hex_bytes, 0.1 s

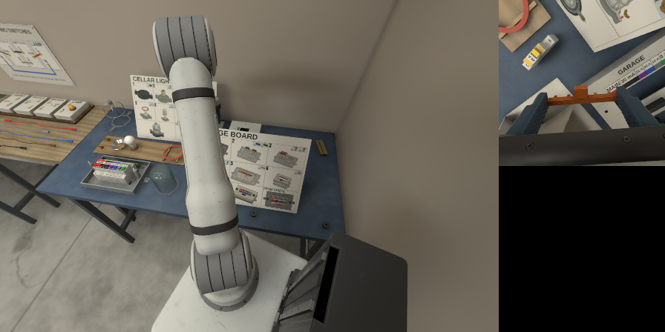R -170 589 689, 0 100 0, 67 0 74, 85. Base. Head -64 51. Camera 760, 0 78 62, 100 0 0

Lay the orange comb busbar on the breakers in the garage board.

8D371280480580567353F800800800800800
